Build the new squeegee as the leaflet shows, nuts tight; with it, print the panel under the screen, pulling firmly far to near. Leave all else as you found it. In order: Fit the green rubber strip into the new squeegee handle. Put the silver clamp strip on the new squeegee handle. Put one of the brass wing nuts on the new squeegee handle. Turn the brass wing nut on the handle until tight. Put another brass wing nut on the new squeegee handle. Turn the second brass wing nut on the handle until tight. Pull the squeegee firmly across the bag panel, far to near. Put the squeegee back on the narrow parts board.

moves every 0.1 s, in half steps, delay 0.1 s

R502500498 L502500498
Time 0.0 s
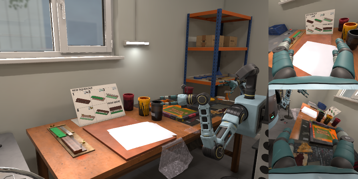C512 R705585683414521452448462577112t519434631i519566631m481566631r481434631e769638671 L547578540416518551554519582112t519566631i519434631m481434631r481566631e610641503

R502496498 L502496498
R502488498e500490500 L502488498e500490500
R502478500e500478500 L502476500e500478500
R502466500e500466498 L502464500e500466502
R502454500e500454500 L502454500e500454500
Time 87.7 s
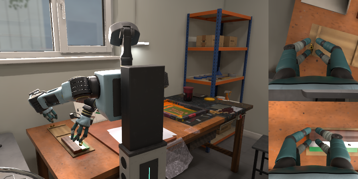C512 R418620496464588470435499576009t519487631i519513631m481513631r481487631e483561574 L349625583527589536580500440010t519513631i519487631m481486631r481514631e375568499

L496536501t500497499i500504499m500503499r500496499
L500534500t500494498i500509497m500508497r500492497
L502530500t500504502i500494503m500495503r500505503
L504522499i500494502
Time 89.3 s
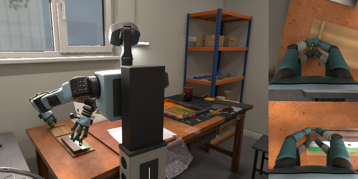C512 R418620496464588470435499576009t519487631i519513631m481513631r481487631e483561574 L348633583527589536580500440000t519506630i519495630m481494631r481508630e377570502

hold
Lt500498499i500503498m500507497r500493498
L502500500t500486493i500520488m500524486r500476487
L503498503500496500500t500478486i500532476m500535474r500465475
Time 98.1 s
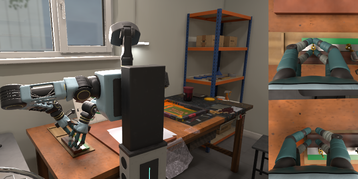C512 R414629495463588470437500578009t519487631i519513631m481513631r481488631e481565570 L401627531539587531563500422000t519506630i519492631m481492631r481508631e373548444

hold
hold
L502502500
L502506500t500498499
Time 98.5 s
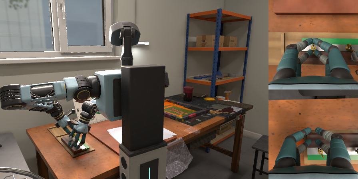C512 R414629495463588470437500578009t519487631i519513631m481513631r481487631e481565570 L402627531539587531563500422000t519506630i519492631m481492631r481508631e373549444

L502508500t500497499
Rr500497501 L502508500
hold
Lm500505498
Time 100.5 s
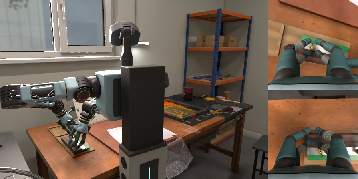C512 R414629495463588470437500578009t519487631i519513631m481513631r481487631e481565570 L403624531532591526586483452009t519513631i519487631m481486631r481513631e372550446

L514504499446372496500
L514504499451368499500
L512504499455366502500
Rm500502502 L512504499461366507500e496550546
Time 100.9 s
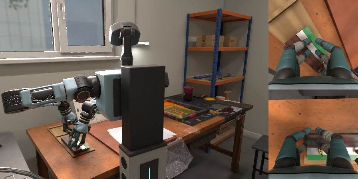C512 R414629495463588470437500578009t519487631i519513631m481513631r481487631e481565570 L404625530520597516594477526010t519513631i519487631m481487631r481513631e371557451

L512504499465368510500e497548550
L510504500470380513500e499546549
L510504500476396514500
Rr500498502 L510504500484418512500
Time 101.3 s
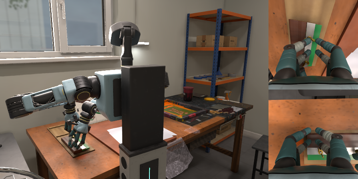C512 R414629495463588471437500578009t519487631i519513631m481512631r481487631e481565570 L405626530507600505554492584010t519513631i519487631m481487631r481513631e371565458

Rm500503502 L508504500490430510500
L506514507494412508500
L503522512495400503500
Rm500503501 L501522506498460500500
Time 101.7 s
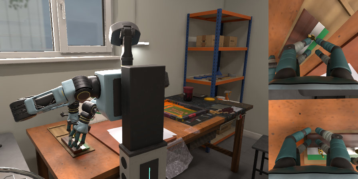C512 R414629495463588471437500578009t519487631i519513631m481513631r481487631e481565570 L406627530500600501510499599010t519513631i519487631m481487631r481513631e372570463

Rr500497501 L501512494500542500500
L498504482500610500500
L495500477500640500500
L489500478500652500500
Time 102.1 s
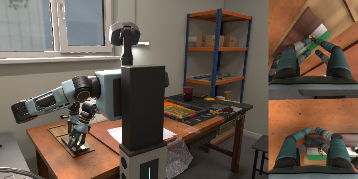C512 R414629495463588470437500578009t519487631i519513631m481513631r481487631e481565570 L406630529500600500530500595010t519513631i519487631m481487631r481513631e371568461

L485500481500656500500i500500501
L480500486500656500500
Rr500496501 L477500491500656500500t500499500
L477500497500656500500i500501500
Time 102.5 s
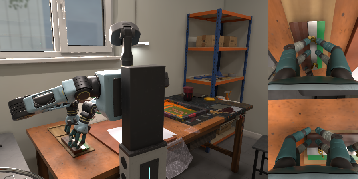C512 R414629495463588470437500578009t519487631i519513631m481513631r481487631e481565570 L403630526500600500592500539012t519514631i519486632m481487631r481513631e371564458

L478500501500658500500
L477500507500658500500t500499500i500502499
L480500511500658500500
L483500516500656500500
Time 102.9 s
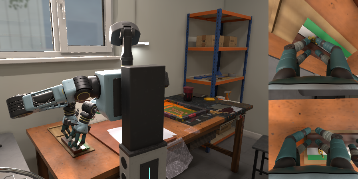C512 R414629495463588471437500578009t519487631i519513631m481513631r481487631e481565570 L399630527500600500588500453011t519514631i519486631m481487631r481513631e370562457

Rr500497502 L487500517500648500500
L493500514500608500500i500502499
L498498509500562500500
Rm500503502 Lt499499500
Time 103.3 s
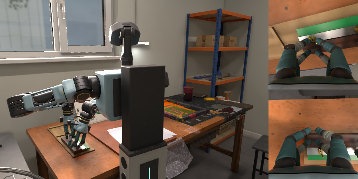C512 R414629495463588470437500578009t519487631i519513631m481513631r481487631e481565570 L397630529500600500534500406011t519513631i519486631m481487631r481513631e370562459

Rr500496502 L500500500
hold
hold
Lt500498499i500502499
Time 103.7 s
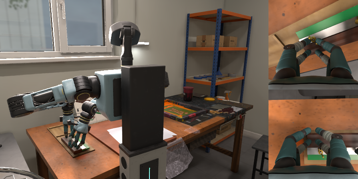C512 R414629495463588470437500578009t519487631i519513631m481513631r481487631e481565570 L397630529500600500527500404011t518513631i519487631m481487631r481513631e370562459

L503498495500474500500
L508494490500426500500
L513490485500382500500i500502500
L516486482500356500500
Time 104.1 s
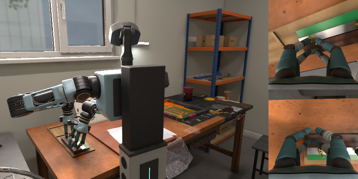C512 R414629495463588470437500578009t519487631i519513631m481513631r481487631e481565570 L397630529500600500540500409009t518512631i519487631m481487631r481513631e370562459

L521484483500346500500t500501500i500500501
L524484488500342500500i500499500e500496498
L525488494500342500500e499502504
L527492500500340500500i500499500e500510510
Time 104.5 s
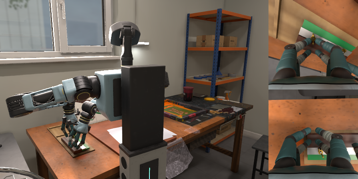C512 R414629495463588470437500578009t519487631i519513631m481513631r481487631e481565570 L400627526500600500595500468008t518512631i519488631m481487631r481513631e370561457

Rm500504502 L526496506500340500500e501518514
L525498511500340500500
L520498516500342500500
L517498519500342500500
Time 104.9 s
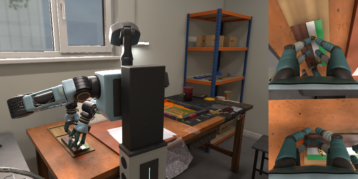C512 R414629495463588470437500578009t519487631i519513631m481513631r481487631e481565570 L404626527500600500584500554009t518513631i519487631m481487631r481513631e370564459

L513500522500340500500
L507502523500340500500
L501508524500340500500
L495520524500342500500
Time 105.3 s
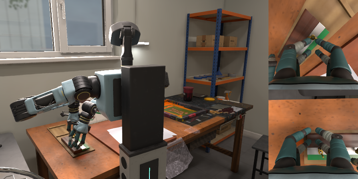C512 R414629495463588470437500578009t519487631i519513631m481513631r481487631e481565570 L406627531500600500500500600009t518513631i519487631m481487631r481513631e372570463

L497524515500394500500
L502516502500490500500
L508508488500576500500
L507502478500630500500
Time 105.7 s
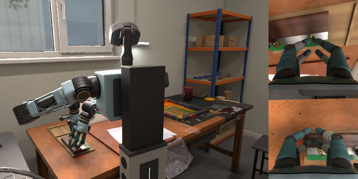C512 R414629495463588470437500578009t519487631i519513631m481513631r481487631e481565570 L406629533500600500451500587009t518513631i519487631m481487631r481513631e373573464

L503500475500650500500
L498500474500656500500
L493500477500658500500
L487500478500658500500
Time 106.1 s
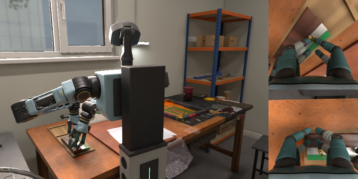C512 R414629495463588470437500578009t519487631i519513631m481513631r481487631e481565570 L406630529500600500536500593011t518513631i519486631m481487631r481513631e371568461

L481500482500660500500t500499501
L478500486500660500500
L478500493500660500500
Rr500495502 L477500497500660500500i500501500
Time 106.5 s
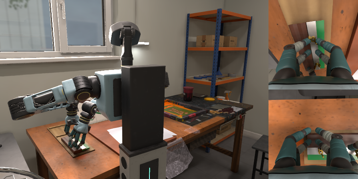C512 R414629495463588471437500578009t519487631i519513631m481513631r481487631e481565570 L403630526500600500595500530011t518513632i519486631m481487631r481513631e371563458

L476500503500658500500t501499499
L477500509500658500500
L481500515500660500500i500502499
Rm500505502 L484500518500660500500t500499499
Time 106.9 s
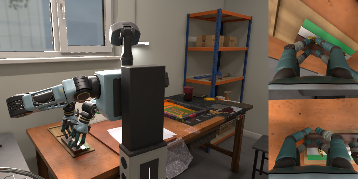C512 R414629495463588471437500578009t519487631i519513631m481513631r481487631e481565570 L399630527500600500584500445011t519513631i519486631m481487631r481513631e370562458

L489500517500634500500
L494498512500586500500
Lt499499500
hold
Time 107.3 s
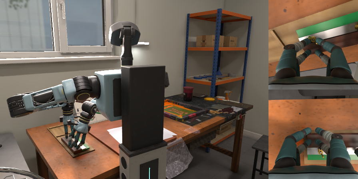C512 R414629495463588470437500578009t519487631i519513631m481513631r481487631e481565570 L397630529500600500531500405011t519514631i519487631m481487631r481513631e370562459

hold
L502500500
L502500500500492500500
L506496492500450500500t499498499i500502500
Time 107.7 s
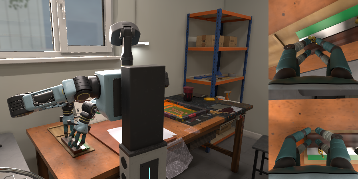C512 R414629495463588470437500578009t519487631i519513631m481513631r481487631e481565570 L397630529500600500527500404011t519514631i519487631m481487631r481513631e370562459

L509492486500402500500e500490490
L514488482500366500500e499486488
L519486483500350500500
L524484486500344500500t501501500i500499500
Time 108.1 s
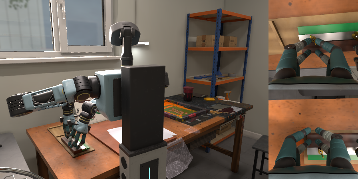C512 R414629495463588470437500578009t519487631i519513631m481513631r481487631e481565570 L398629528500600500564500423008t518512630i519488631m481487631r481513631e370561458

L524486490500342500500t501501501
L526490496500342500500
L527494502500340500500
L525496509500340500500
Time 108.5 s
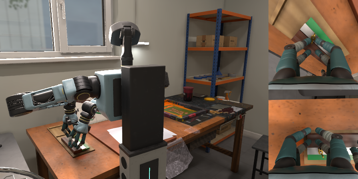C512 R414629495463588470437500578009t519487631i519513631m481513631r481487631e481565570 L402627526500600500599500512009t519513631i519487631m481487631r481513631e370562458

L523498513500340500500
L519498518500342500500
L515500521500340500500
L509500523500340500500
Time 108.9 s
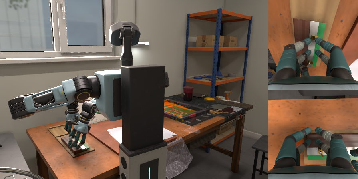C512 R414629495463588470437500578009t519487631i519513631m481513631r481487631e481565570 L406626528500600500553500585009t519513631i519487631m481487631r481513631e371566461

L503504524500340500500
L499514523500342500500e507526521
L497522521500358500500
Rr500494502 L500520508500440500500
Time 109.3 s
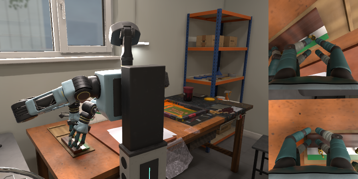C512 R414629495463588470437500578009t519487631i519513631m481513631r481487631e481565570 L406628532500600500467500594009t519513631i519487631m481487631r481513631e372571464

L503512495500536502500
L506506482500608502500
L505502476500642500500
Rm500506502 L501500475500654500500
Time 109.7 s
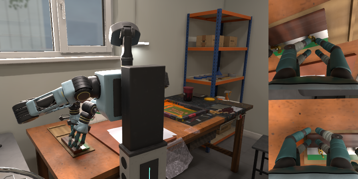C512 R414629495463588470437500578009t519487631i519513631m481513631r481487631e481565570 L406630532499600500482500598010t519513631i519487631m481487631r481513631e372570463

L494500475500658500500
L489500478500658500500
L485500481500660500500
L480500486500660500500t499500499
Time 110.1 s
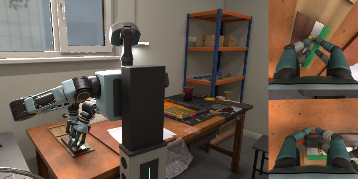C512 R414629495463588470437500578009t519487631i519513631m481513631r481487631e481565570 L405630528500600500564500576011t519513631i519486631m481487631r481513631e371565460

L479500490500660500500
L476500495500658500500
L476500501500658500500t500499500
L477500505500660500500i500503499m500501500r500499500
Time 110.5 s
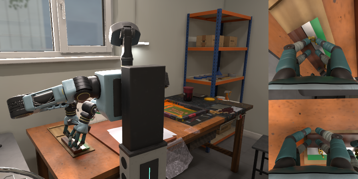C512 R414629495463588470437500578009t519487631i519513631m481513631r481487631e481565570 L402630526500600500600500509011t518514631i519486631m481487631r481513631e370563458

L480500511500660500500t500496499i500508498m500507498r500494498
L483500516500660500500t500492497i500513495m500512496r500489496
L488500519500652500500i500512495m500510496r500490496
L493498514500610500500t500495498i500508497m500505498r500495498
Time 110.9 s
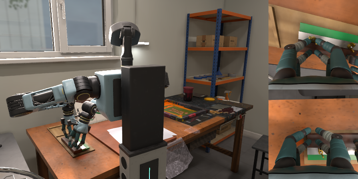C512 R414629495463588470437500578009t519487631i519513631m481513631r481487631e481565570 L398630528501600500561500421004t518510630i519490630m481494629r481507629e370562459

L497498507500562500500t500499500i500505499m500501500r500499500
Lt500501501i500502500m500499501r500500501
Li500501500m500498501r500501501
Lt500502501i500501500r500501501
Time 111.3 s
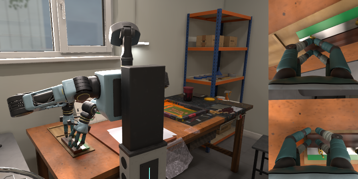C512 R414629495463588470437500578009t519487631i519513631m481513631r481487631e481566570 L397630530501600500528500404001t518509630i519491630m481493629r481508629e370562459

Li500500499m500498501r500502501
hold
L503498495500474502500t500501500i500499500m500498500r500502500
L506496488500426500500
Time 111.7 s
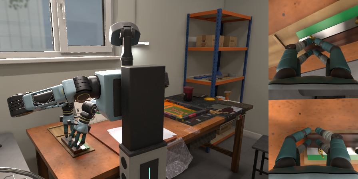C512 R414629495463588470437500578009t519487631i519513631m481513631r481487631e481565570 L397630529501600500528500404004t519511630i519490630m481491630r481509630e370562459

L513490483500382500500i500501500m500499500e500486490
L516486482500356500500t500502501i500497501m500496501r500503501
Rr500493503 L521484485500346500500m500497501
L524486488500342500500
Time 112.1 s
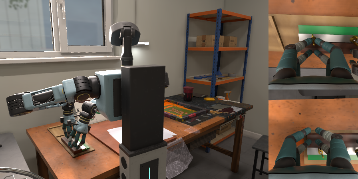C512 R414629495463588470437500578009t519487631i519513631m481513631r481487631e481565570 L399629527500600500579500439007t519512631i519489631m481489631r481511631e370560457

L525488494500342500500
L527492500500342500500
L526494506500340500500
L525496511500340500500
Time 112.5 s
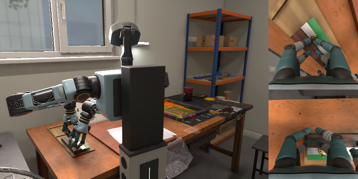C512 R414629495463588470437500578009t519487631i519513631m481513631r481487631e481565570 L403627526500600500597500523010t519513631i519487631m481488631r481513631e370562458

Rm500505503 L520498516500340500500
L517500519500342500500
L511500522500342500500
L507502523500340500500
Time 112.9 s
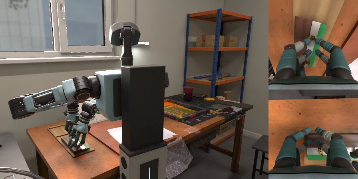C512 R414629495463588470437500578009t519487631i519513631m481513631r481487631e481565570 L406627529500600500543500590010t519513631i519487631m481488631r481513631e371566462

Rm500506502r500493502 L501508524500340500500
L497520523500340500500
L497522515500394500500
L502518502500490500500
